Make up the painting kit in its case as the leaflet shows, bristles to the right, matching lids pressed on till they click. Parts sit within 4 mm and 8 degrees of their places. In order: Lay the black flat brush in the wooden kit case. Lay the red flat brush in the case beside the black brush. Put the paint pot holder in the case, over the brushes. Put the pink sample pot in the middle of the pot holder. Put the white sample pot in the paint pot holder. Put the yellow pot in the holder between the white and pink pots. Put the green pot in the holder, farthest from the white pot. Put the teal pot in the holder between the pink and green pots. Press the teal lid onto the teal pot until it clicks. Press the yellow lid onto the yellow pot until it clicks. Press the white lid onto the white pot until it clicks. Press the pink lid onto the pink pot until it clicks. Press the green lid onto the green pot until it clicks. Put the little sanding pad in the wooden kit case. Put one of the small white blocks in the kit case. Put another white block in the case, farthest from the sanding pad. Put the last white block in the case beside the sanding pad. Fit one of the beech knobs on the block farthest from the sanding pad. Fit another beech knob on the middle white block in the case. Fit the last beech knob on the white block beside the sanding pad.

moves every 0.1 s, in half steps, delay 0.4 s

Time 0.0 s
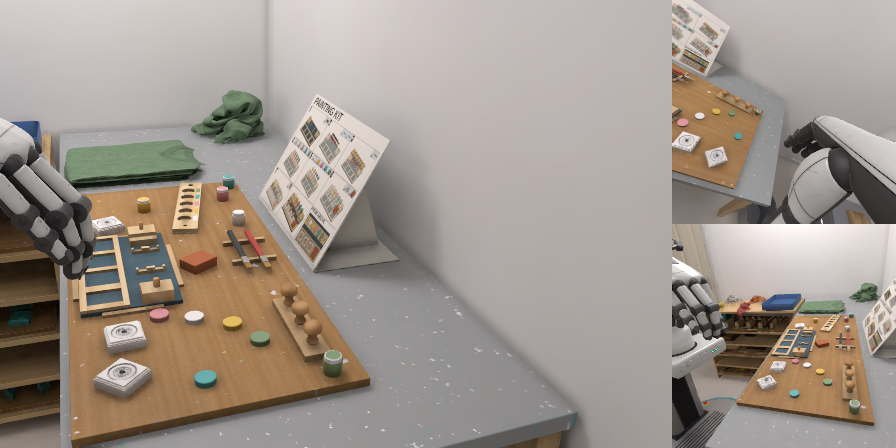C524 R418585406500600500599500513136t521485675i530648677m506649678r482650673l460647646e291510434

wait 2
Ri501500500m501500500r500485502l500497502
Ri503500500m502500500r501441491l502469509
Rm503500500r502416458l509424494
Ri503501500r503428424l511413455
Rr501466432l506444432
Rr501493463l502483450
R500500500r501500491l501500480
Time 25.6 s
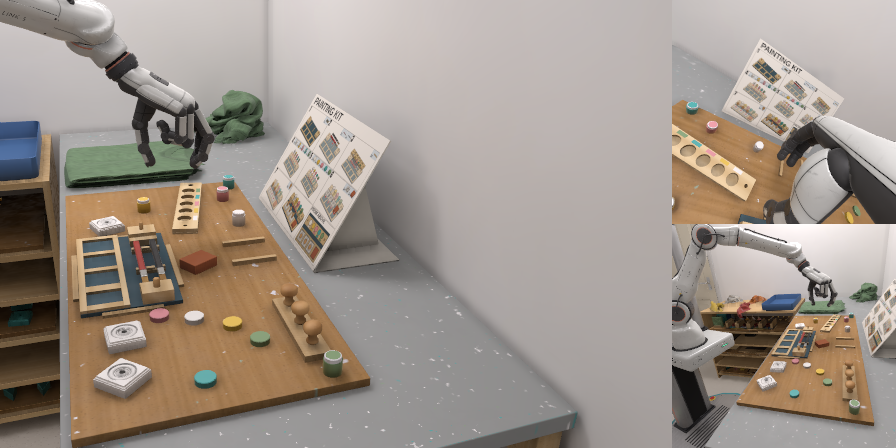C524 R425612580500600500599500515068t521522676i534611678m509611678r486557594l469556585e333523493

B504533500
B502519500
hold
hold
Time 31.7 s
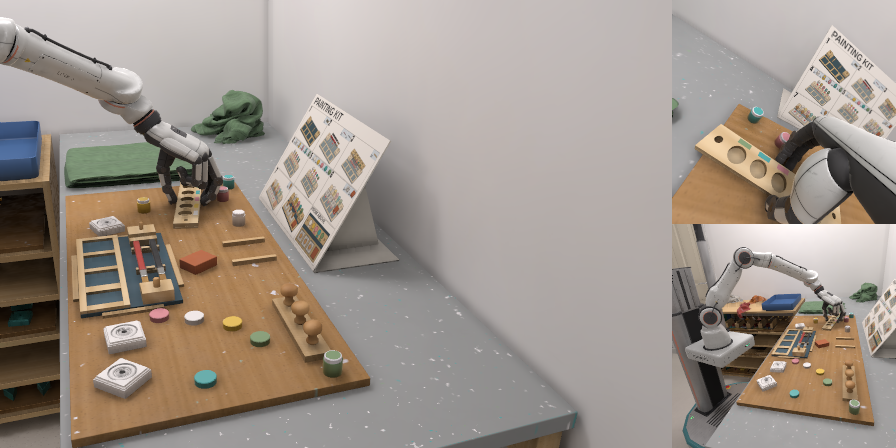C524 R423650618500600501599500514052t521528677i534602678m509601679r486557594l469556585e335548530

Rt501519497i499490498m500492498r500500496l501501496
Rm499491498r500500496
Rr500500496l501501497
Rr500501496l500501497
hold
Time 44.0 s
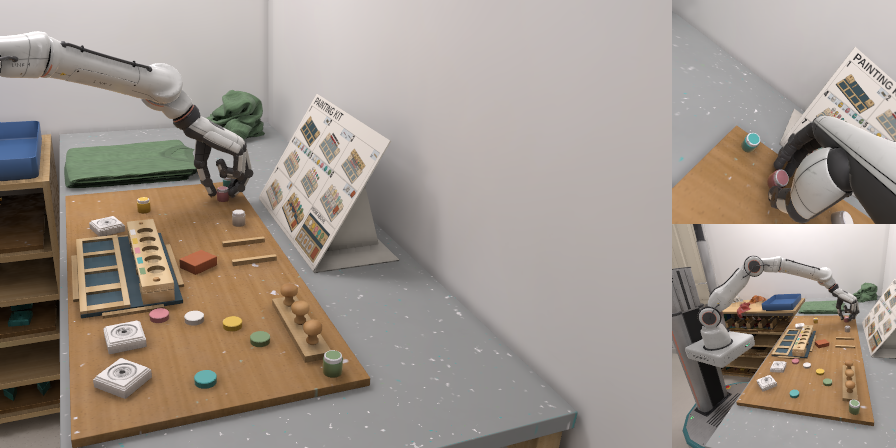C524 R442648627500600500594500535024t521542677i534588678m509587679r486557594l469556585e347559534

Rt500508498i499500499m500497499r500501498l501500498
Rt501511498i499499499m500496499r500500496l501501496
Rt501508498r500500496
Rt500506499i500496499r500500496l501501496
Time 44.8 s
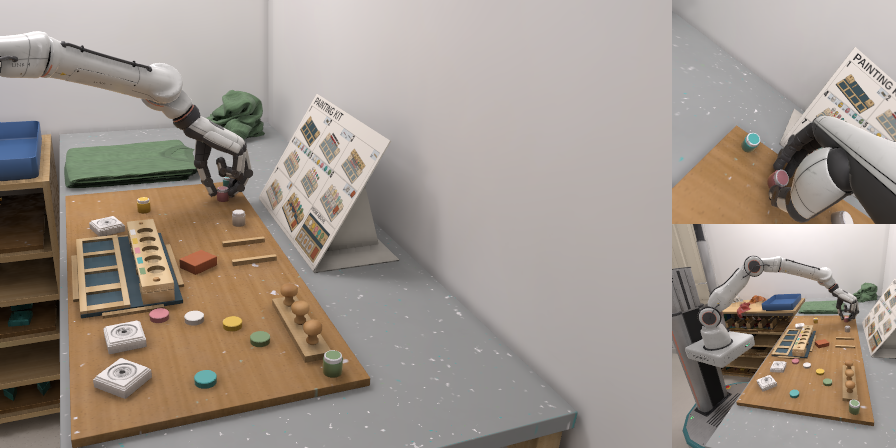C524 R442648627500600500594500535022t522543676i534587678m509587678r486557589l470557580e347559534

R499494496r499501496l500500497
R497474494r500501497l500501497
R497450489
R492428466t500507498r500502498l500501498
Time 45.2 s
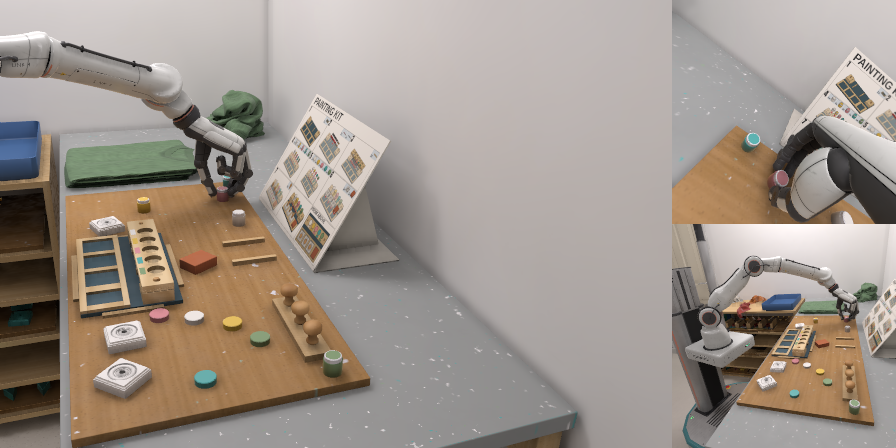C524 R442648627500600500594500535022t522543677i534587678m509586678r486558584l470558576e347559534

R487428438
R481442415
R477464399501500501500t500508498m500496498r499502499
R476482392i499496499m500495498
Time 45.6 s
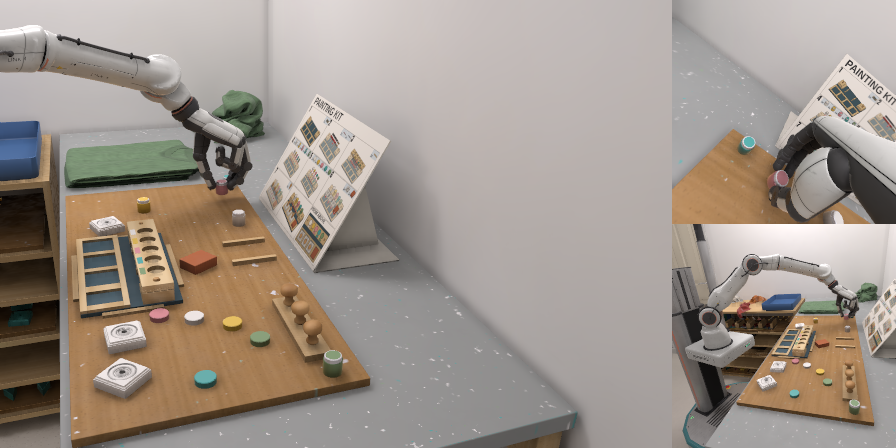C524 R441639624500600500594499535022t521543677i534587678m509586678r486559581l469559573e345554531

R476492392t500509498
R475498391r500501499
R475498388
R476498389
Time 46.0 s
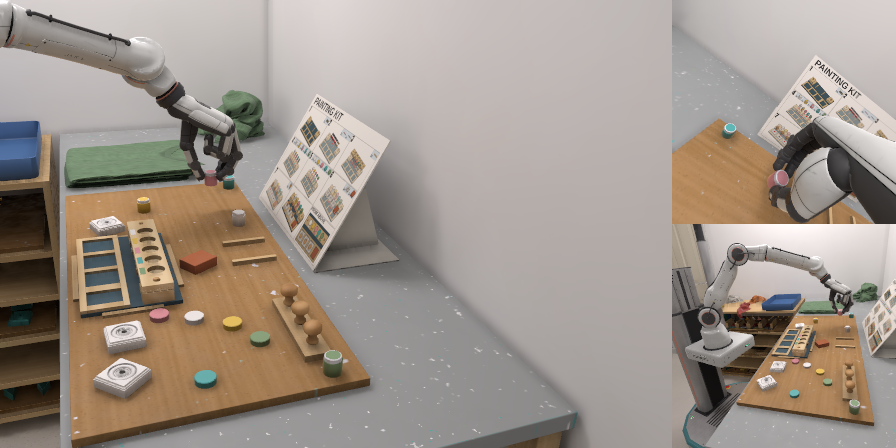C524 R437630604501600502594498535022t521543676i534587678m509586678r486561580l469559573e336540516

R477498391
R475500391
R475500388
R476500392
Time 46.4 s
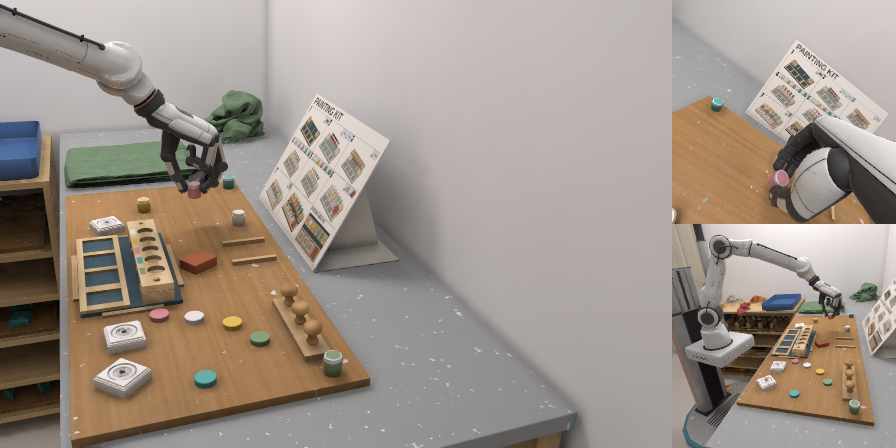C524 R432630580501600502594498535022t521543676i534586678m509586678r486561580l469559572e326532501

R477502391
R477506394
R477512399
R483520422
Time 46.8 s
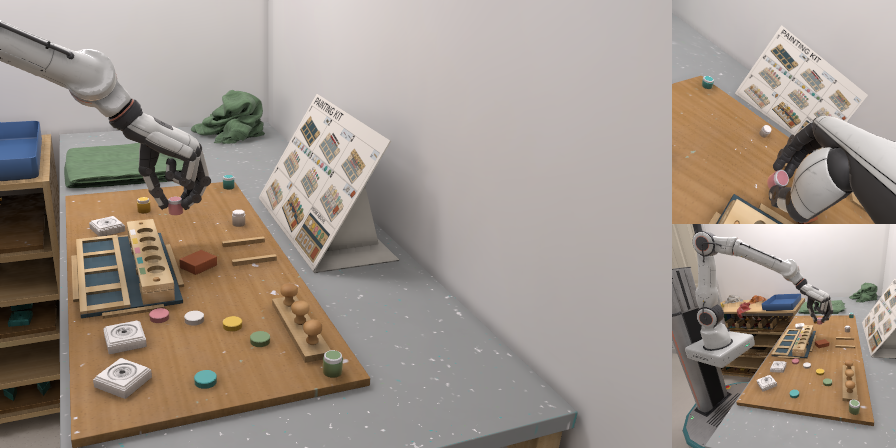C524 R427630557501600502594498535022t521543676i534586678m509586678r486561580l469559572e315528490

R489524446
R495516472
Rt500508499
Rt501509498
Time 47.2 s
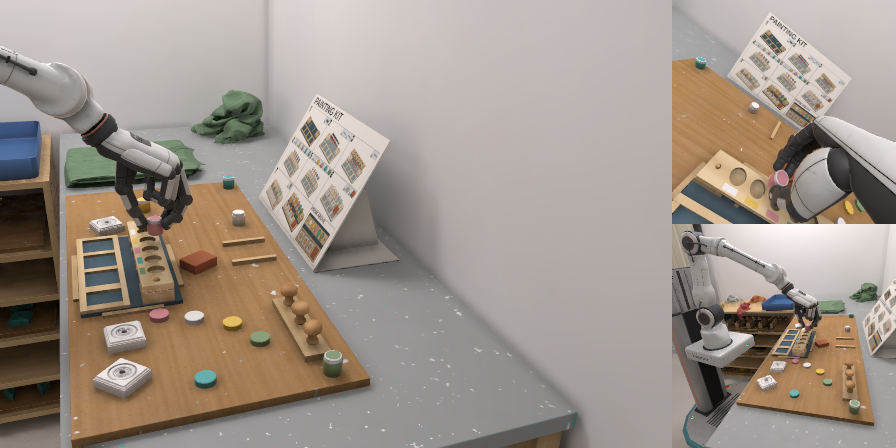C524 R422633537501600502594498535022t521543676i534586678m509586678r486561580l469559572e306527483

R500500500497500500500t500506499i500497499m500497499
hold
hold
hold
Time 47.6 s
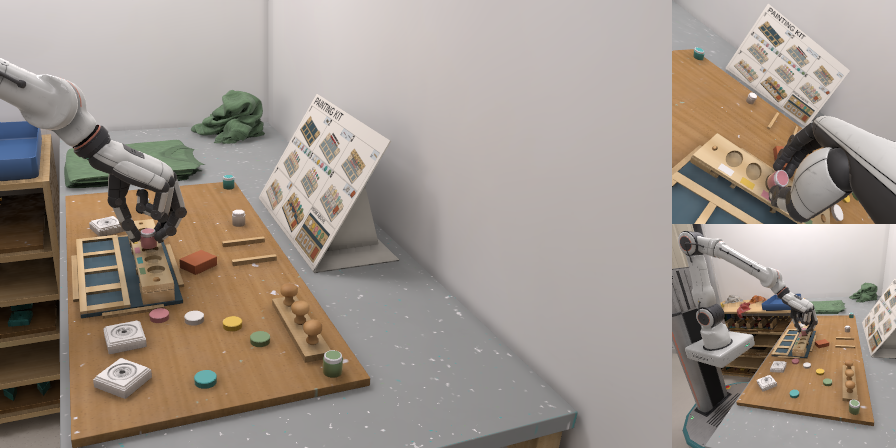C524 R421635533501600501594499535022t521543677i534586678m509586678r486561580l469559572e305527483

R499502499
R500508497
R500510497
R500510500
R500508500
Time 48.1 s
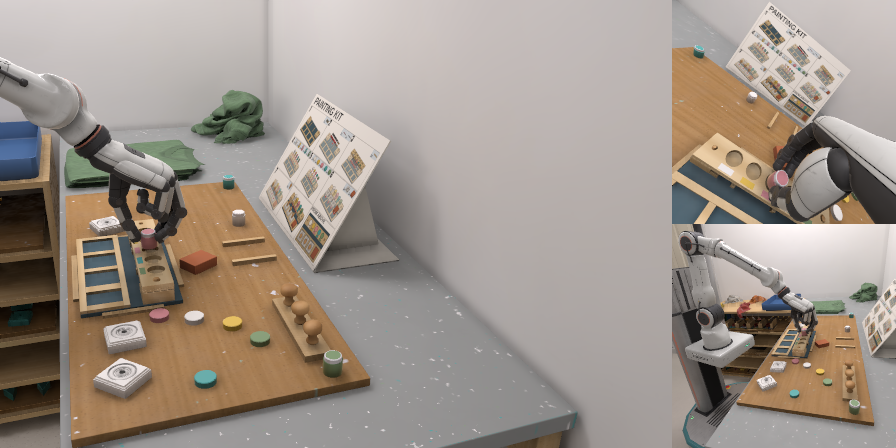C524 R422636533501600500594499535022t521543677i534586678m509586678r486561580l469559572e305527483

R499508499
R499506499
R499506499
hold
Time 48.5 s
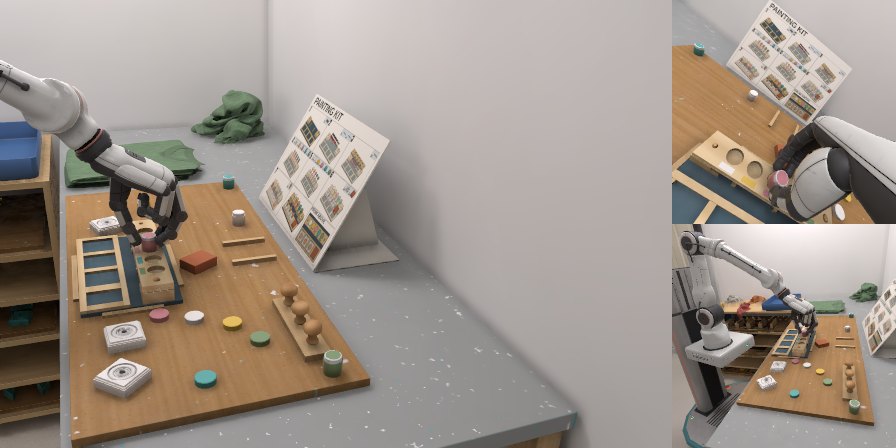C524 R422638533501600500594499535022t521543677i534586678m509586678r486561580l469559572e307527484

hold
Rt500505499i499498500
Rt500502500i500499500m500499500
Rt500499500i500501500m500501500
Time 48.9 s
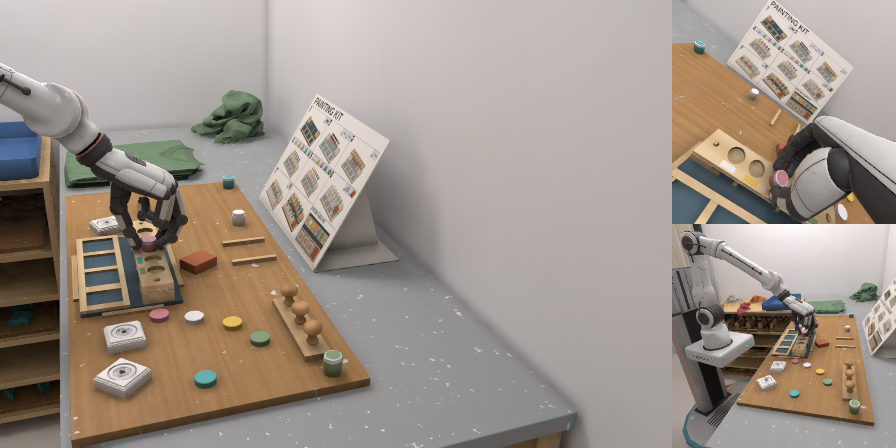C524 R422639533501600500594499534022t521543677i534587678m509586678r486561580l469559572e307527484

Rt500499500m500502500
Rt500498500i500502500m500502500
Rt500497500i500503500m500503500
Rt500494500i500507500m500507500r500499502l500499502
Rt500492500i500507500m500507500r500500505
Rt500495500r500499506l501497507
Rt500499500m500503500r500495506l501499504
R499494499t500502500m500501500r500496506l502497505
